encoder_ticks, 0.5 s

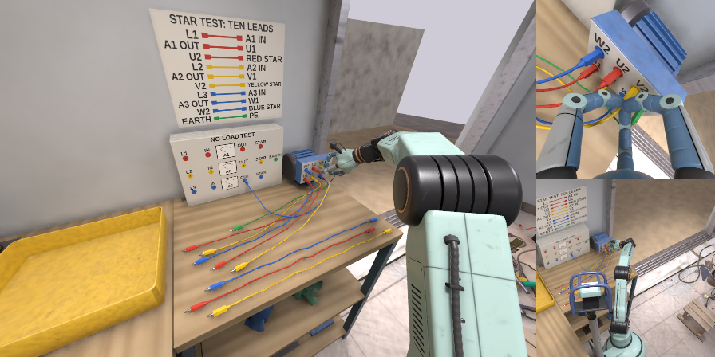R joints 45 24 71 63 61 1, 613 -319 959, 74 23 -63, 34 -94 6, 2, tips 0 -12 134, 4 2 129, -10 5 134. Torso joints 40. Base. Head -24 30. Camera 98 173 1307, 79 -35 -51, -41 -91 0
2560,2319,2851,2761,2743,2061,2,0,-12,134,4,2,129,-10,5,134,40,0,0,2048,1774,2395

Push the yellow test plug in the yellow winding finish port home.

2562,2310,2870,2771,2739,2048,17,0,-17,133,16,9,132,-15,9,133,40,1,0,2049,1775,2395
